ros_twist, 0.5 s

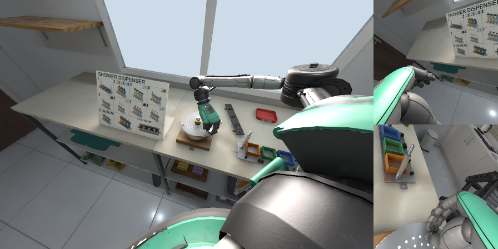R 355 -351 111, 0 -1 -100, -100 3 0, 14, tips 15 31 125, 24 60 126, 6 62 126, -10 43 56, -22 42 51. L 381 196 391, 0 0 -100, -100 0 0, 96, tips 15 12 123, 21 -106 124, 4 -106 125, -13 -107 122, -28 -104 102. Base. Head -32 45. Camera 83 -43 555, 58 -37 -72, -53 -85 2

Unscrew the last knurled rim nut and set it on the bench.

right_twist: {linear: {x: -0.004, y: -0.001, z: -0.001}, angular: {x: 0.01, y: -0.01, z: -1.27}}
right_gripper: {position: 0.029}
right_thumb: {thumb_x: -0.001, thumb_y: -0.023, thumb_z: 0.000}
right_index: {index_x: 0.001, index_y: 0.022, index_z: 0.000}
right_middle: {middle_x: 0.000, middle_y: 0.020, middle_z: 0.000}
right_ring: {ring_x: 0.000, ring_y: -0.002, ring_z: 0.004}
right_little: {little_x: 0.000, little_y: 0.000, little_z: 0.000}
left_twist: {linear: {x: 0.000, y: 0.000, z: 0.000}, angular: {x: 0.00, y: 0.00, z: 0.00}}
left_gripper: {position: 0.096}
left_thumb: {thumb_x: 0.000, thumb_y: 0.000, thumb_z: 0.000}
left_index: {index_x: 0.000, index_y: 0.000, index_z: 0.000}
left_middle: {middle_x: 0.000, middle_y: 0.000, middle_z: 0.000}
left_ring: {ring_x: 0.000, ring_y: 0.000, ring_z: 0.000}
left_little: {little_x: 0.000, little_y: 0.000, little_z: 0.000}
cmd_vel: {linear: {x: 0.000, y: 0.000}, angular: {z: 0.000}}
head: {pan: 0.00, tilt: 0.00}
